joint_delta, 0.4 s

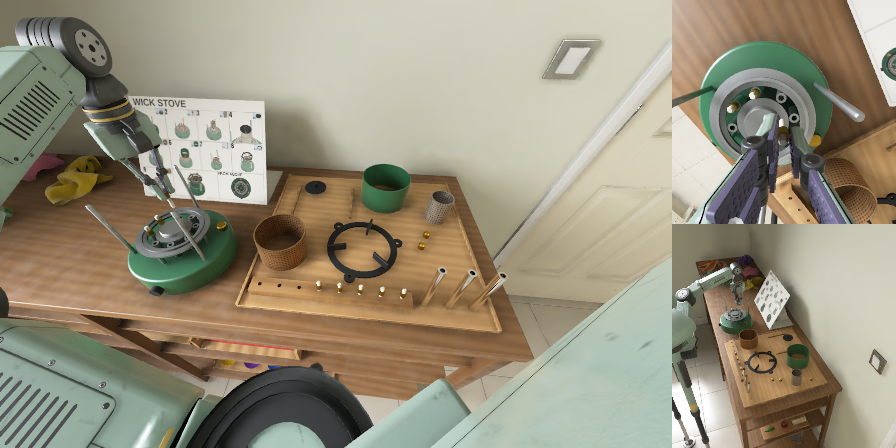R joints -52 109 75 78 73 108 126, 767 103 193, -1 -1 -100, 40 -91 0, 10. Torso joints 606. Base. Head -28 46. Camera 227 -38 507, 61 -33 -72, -47 -88 0

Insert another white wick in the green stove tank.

R502476520499533473544492 B500500500
